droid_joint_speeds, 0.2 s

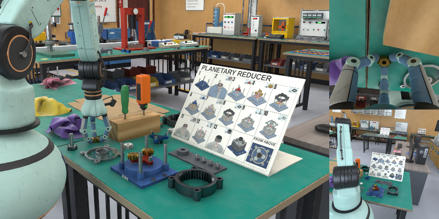R joints -32 44 120 -9 13 152, 344 221 14, 0 0 -100, -36 -93 0, 27, tips 0 -21 146, 19 11 145, -18 11 146. Torso joints 319. Base. Camera -235 -821 452, 63 73 -27, 75 -66 0

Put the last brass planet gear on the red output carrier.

[0.00, 0.00, 0.00, 0.00, 0.00, 0.00, 0.93, 0.000, 0.026, -0.018, -0.028, -0.022, -0.024, 0.027, -0.021, -0.024, 0.000, 0.000, 0.000, 0.00]
